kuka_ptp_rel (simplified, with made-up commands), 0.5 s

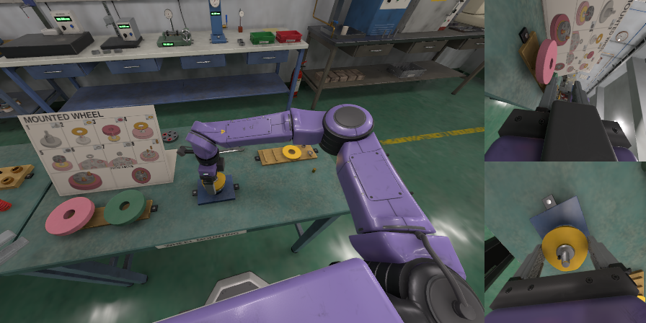R joints 102 18 75 93 73 94 -27, 476 -2 71, 0 0 -100, 95 -31 0, 82. L joints 156 54 -55 93 101 -107 -27, 393 536 112, 77 -62 -14, 11 -9 99, 32. Torso joints 733. Base. Head -14 50. Camera 124 -19 585, 62 -16 -77, -25 -97 0

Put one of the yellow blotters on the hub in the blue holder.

R: PTP_REL {A1 -0.35, A2 -0.10, A3 -0.17, A4 -0.06, A5 -0.19, A6 -0.37, A7 0.23}
R: GRIP(82.0)
